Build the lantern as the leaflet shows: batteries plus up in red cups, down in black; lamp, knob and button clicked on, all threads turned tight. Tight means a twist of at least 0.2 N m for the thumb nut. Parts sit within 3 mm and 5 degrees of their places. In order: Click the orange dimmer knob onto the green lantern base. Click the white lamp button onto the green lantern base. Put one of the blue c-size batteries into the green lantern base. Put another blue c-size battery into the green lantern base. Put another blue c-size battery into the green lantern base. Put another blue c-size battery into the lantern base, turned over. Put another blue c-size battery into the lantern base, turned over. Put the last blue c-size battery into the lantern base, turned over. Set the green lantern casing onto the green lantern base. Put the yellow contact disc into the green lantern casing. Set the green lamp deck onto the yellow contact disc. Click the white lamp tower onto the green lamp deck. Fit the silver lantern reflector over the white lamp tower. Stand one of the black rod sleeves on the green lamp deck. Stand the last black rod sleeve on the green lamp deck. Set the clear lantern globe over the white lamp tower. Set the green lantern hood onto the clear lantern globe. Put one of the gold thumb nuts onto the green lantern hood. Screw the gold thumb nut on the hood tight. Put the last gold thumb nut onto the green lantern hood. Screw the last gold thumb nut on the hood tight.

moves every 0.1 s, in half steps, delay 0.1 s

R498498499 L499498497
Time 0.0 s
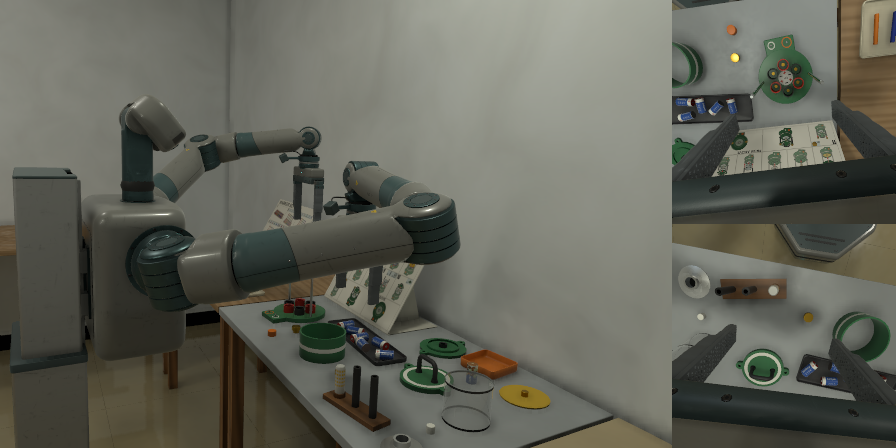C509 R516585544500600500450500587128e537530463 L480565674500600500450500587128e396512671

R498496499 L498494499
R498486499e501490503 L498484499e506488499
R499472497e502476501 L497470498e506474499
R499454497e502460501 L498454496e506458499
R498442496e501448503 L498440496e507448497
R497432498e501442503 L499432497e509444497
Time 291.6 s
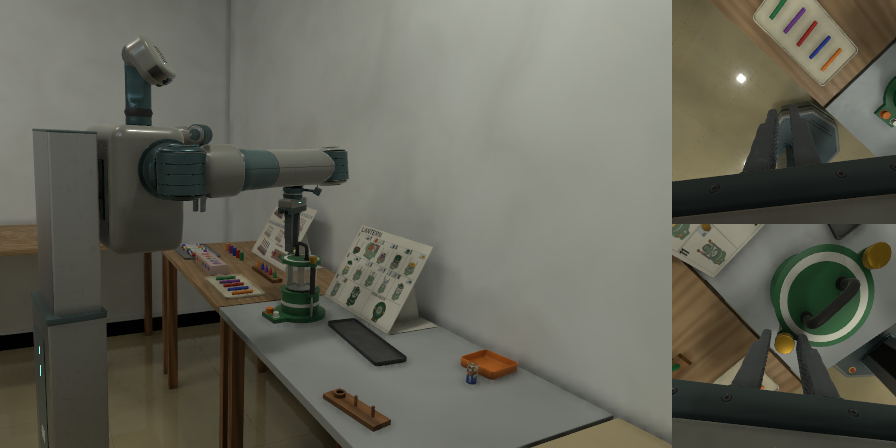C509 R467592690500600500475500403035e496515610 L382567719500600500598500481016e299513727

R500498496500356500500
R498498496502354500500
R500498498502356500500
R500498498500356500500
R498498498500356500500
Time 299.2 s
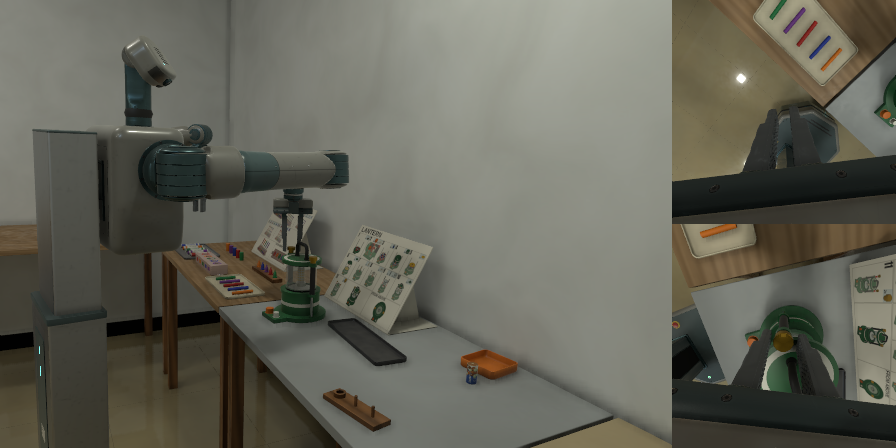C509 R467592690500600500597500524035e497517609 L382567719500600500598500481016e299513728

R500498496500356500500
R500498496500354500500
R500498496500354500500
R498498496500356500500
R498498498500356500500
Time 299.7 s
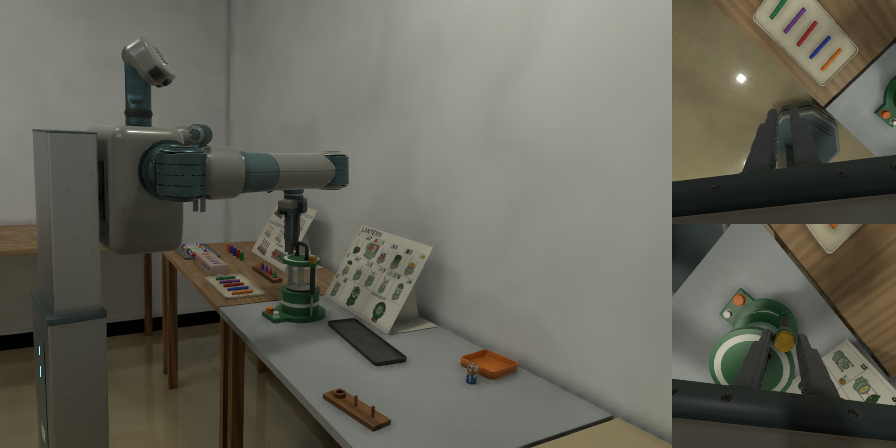C509 R467592689500600500529500596035e497518609 L382567719500600500598500481016e299513728

R498498498500356500500
R500498498500356500500
R500498496500356500500
R500498496500356500500
R500498496500356500500
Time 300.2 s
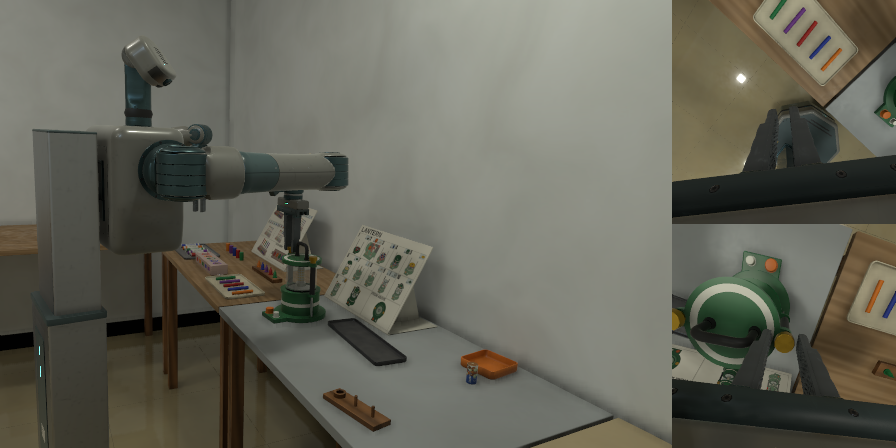C509 R467592690500600500433500574035e497519610 L382567719500600500598500481016e299513728

R500498496500356500500
R500498496500362498465
R500498498500402498500
R500498498500456500500
R500498498500530500500
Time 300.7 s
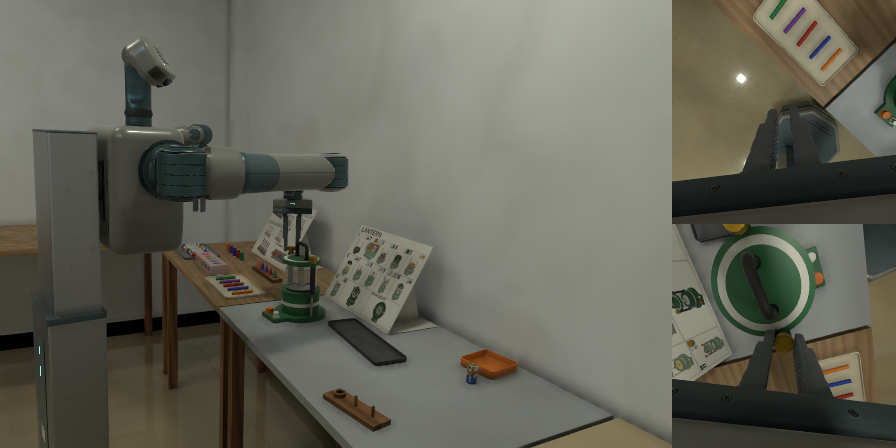C509 R467592689500600499401500486026e497519610 L382567719500600500598500481016e299513728

R500498496500588500500
R500498498500626498500
R500498498500640500500
R502498498500644500500
R502498496500644500500
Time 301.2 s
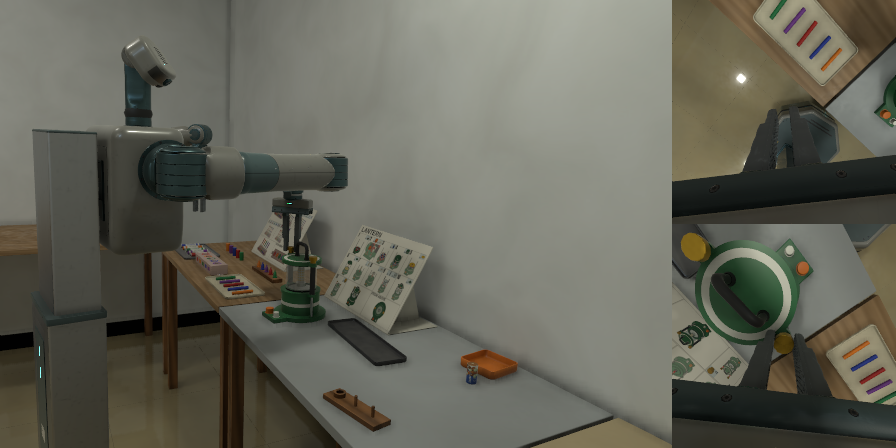C509 R467592689500600499408500538025e496519610 L382567719500600500598500481016e299513728

R502498496500644500500
R502498496500644500500
R502498496500646500500
R502498496500646500500e498492504
R502498496500646500500
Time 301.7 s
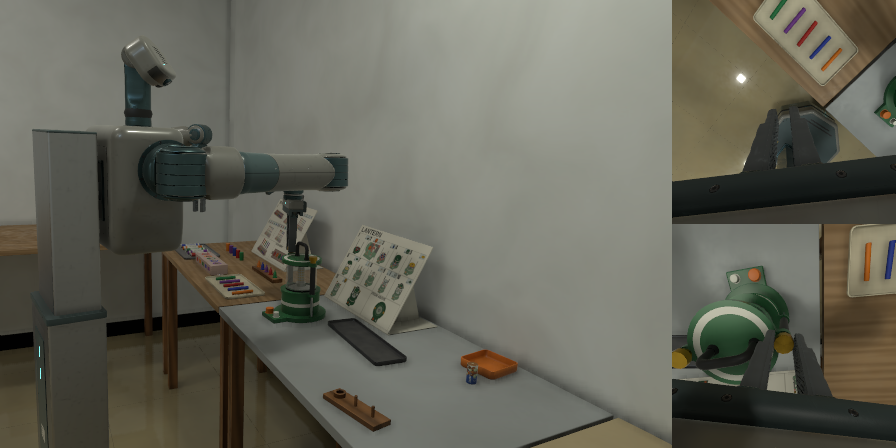C509 R467592690499600500485500599025e497519609 L382567719500600500598500481016e299513728

R502498494500644500500
R502498494500644500500
R502498494498644500500
R502498494498646500500
R502498494498646500500
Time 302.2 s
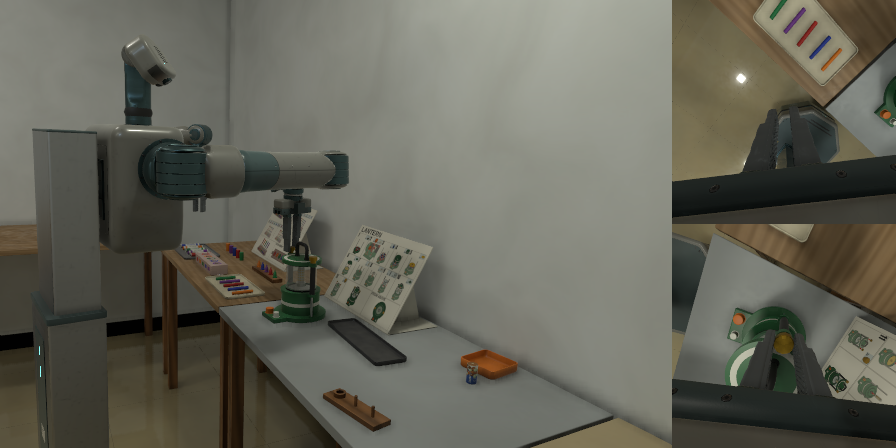C509 R467593690499600501577500564025e497518609 L382567719500600500598500481016e299512728

R502498492498646500500
R502498492498644500500
R500498492500644500500
R500498492500644500500
R500498492500644500500
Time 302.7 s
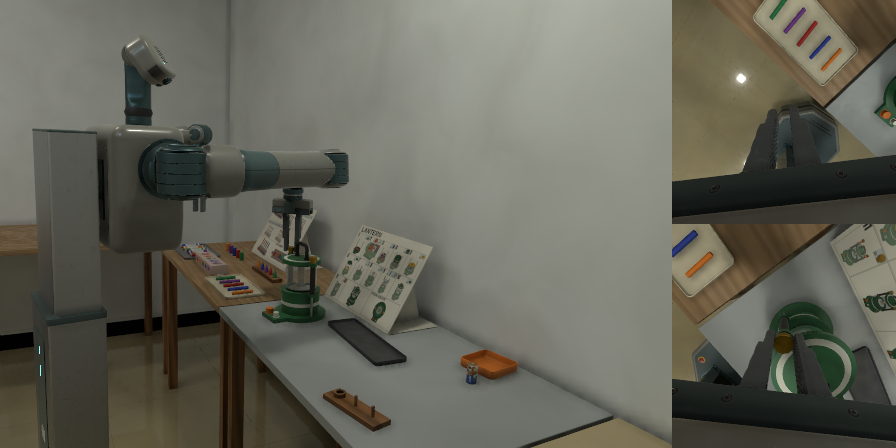C509 R467593690500600501594500466025e497517609 L382567719500600500598500481016e299512728

R500498492500644500500
R500498494500646502500
R498498494500646502500
R498498494500646502500
R498498494500644500500
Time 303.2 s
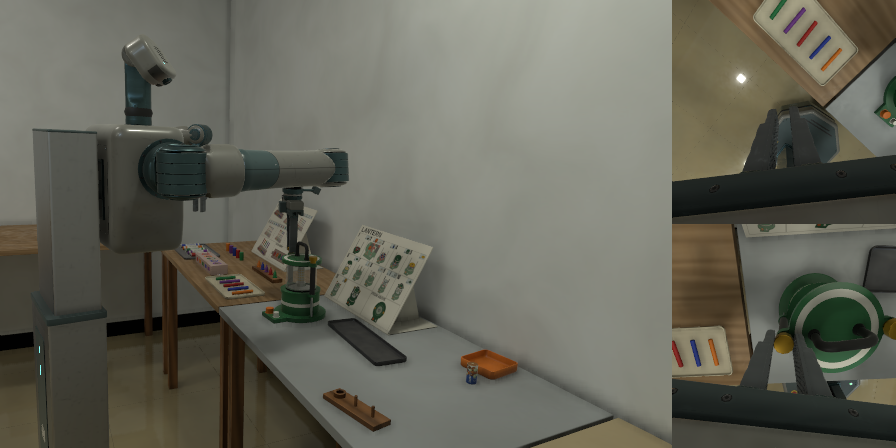C509 R468593690501600501519500402025e497516609 L382567719500600500598500481016e299512728

R498498494500644500500
R498498494500636500500
R498498496500598500500
R500498496500554500500
hold
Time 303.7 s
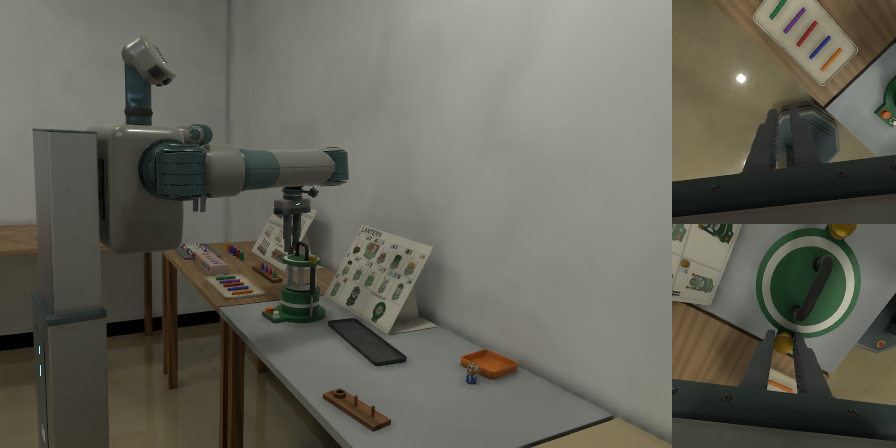C509 R467593690501600500430500429025e496516610 L382567719500600500598500481016e299512727

hold
hold
hold
R498498496500498500510
R498496498500490502500
R498496498500452502500
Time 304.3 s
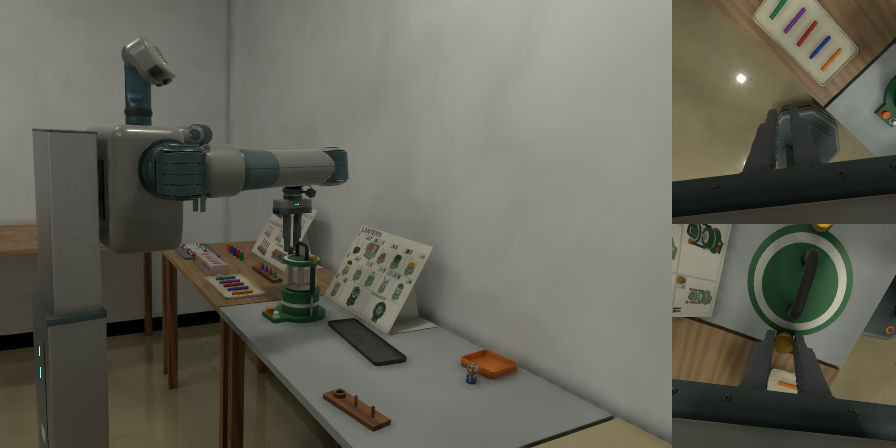C509 R467593689501600500424500435033e496516610 L382567719500600500598500481016e299512727

R498496498500408502500
R498498498500374500500
R498498498500360500500
R500498496500356500500
R500498496500356500500
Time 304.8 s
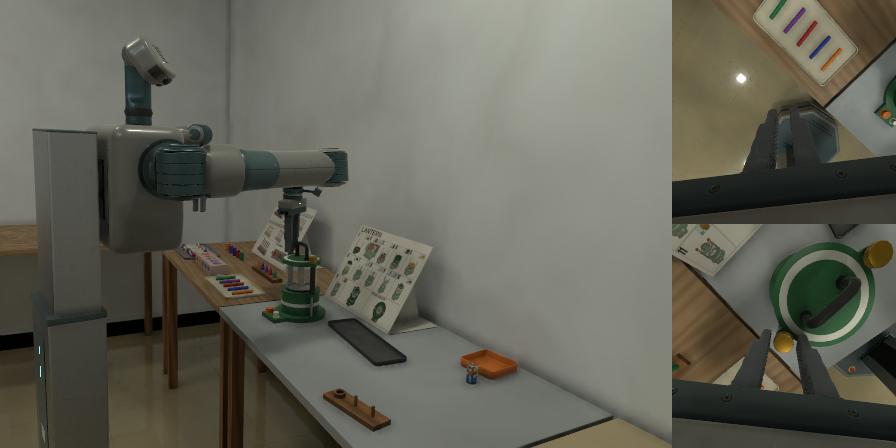C509 R467593690500600499475499403035e496516610 L382567719500600500598500481016e299512728

R500498496502356500500
R500498498502356500500
R500498498500356500500
R498498498500356500500
R498498498500356500500
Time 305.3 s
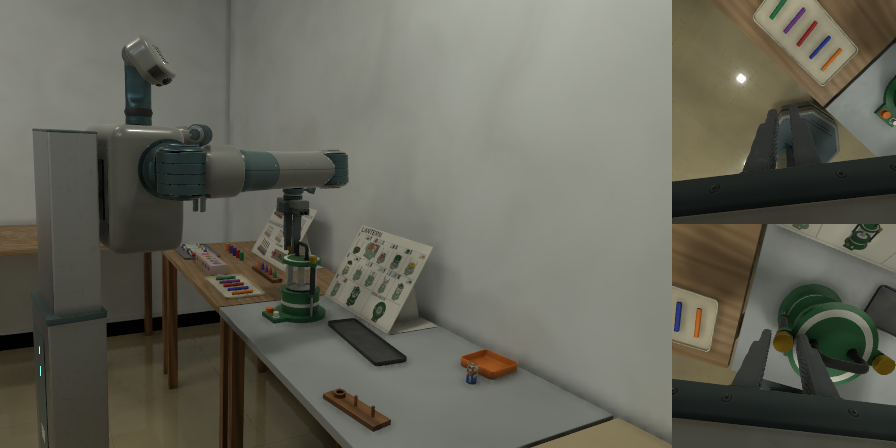C509 R467593690500600500570500429035e496517610 L382567719500600500598500481016e299512727

R498498496500354500500
R500498496500354500500
R500498496500356500500
R500498498500356500500
R500498498500356500500
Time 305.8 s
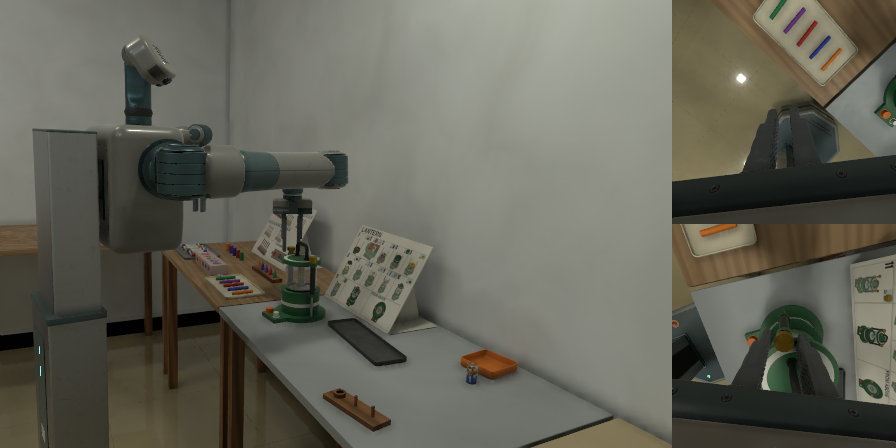C509 R467593690500600500597500524035e496518610 L382567719500600500598500481016e299512727

R498498498500356500500
R498498496500356502500
R498498496500356502500
R500498496500354500500
R500498498500354500500
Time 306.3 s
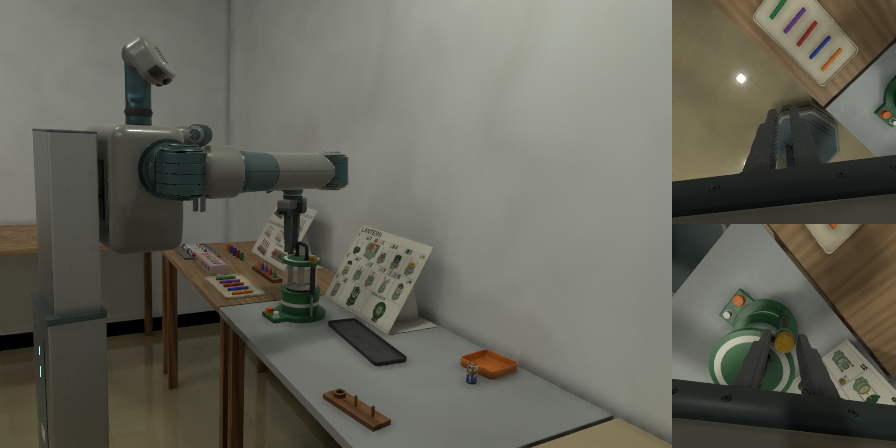C509 R467593690500600500530500596035e497518609 L382567719500600500598500481016e299512727

R500498498500356500500
R498498498500356500500
R498498496500356500500
R500498496500356500500
R500498496500356500500
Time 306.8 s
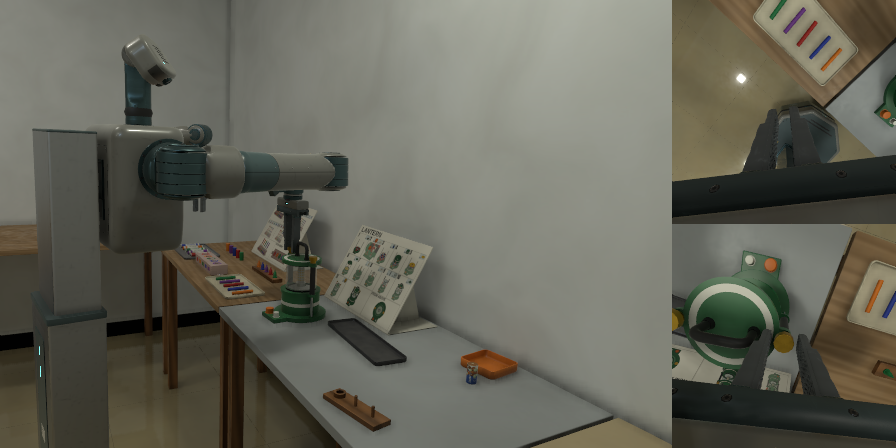C509 R467593690500600500433500574035e497519610 L382567719500600500598500481016e299512727

R500498496500356500500
R500498496500362500465
R500496498500402500500
R500496498500456500500
R500496498500530500500
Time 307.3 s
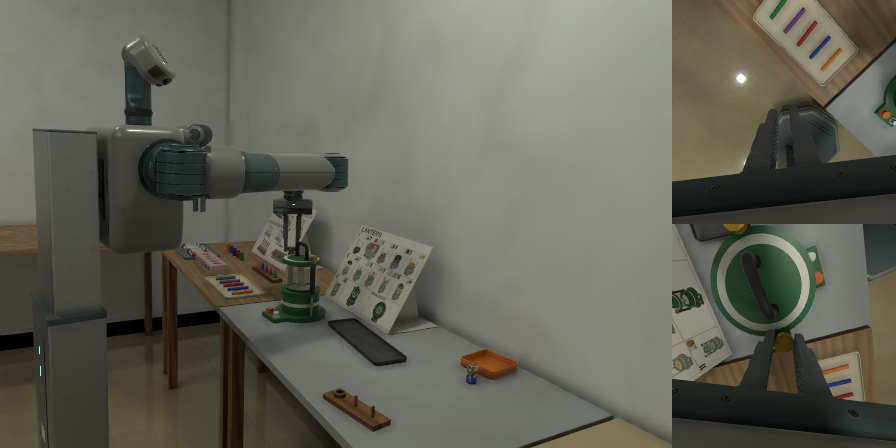C509 R467593690500600500401499486026e497519610 L382567719500600500598500481016e299512727

R500498498502588500500
R500498498502626498500
R500498498500640498500
R500498498500644500500
R500498498500644500500
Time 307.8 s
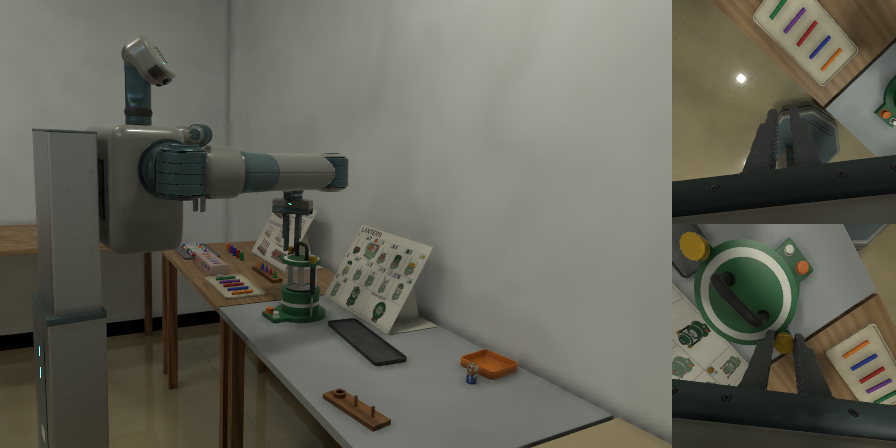C509 R467593690500600500408500538025e497519609 L382567719500600500598500481016e299512727

R500498498500644500500
R500498496500644500500
R502498496500644498500
R502498496500646498500e498492504
R502498496500646500500
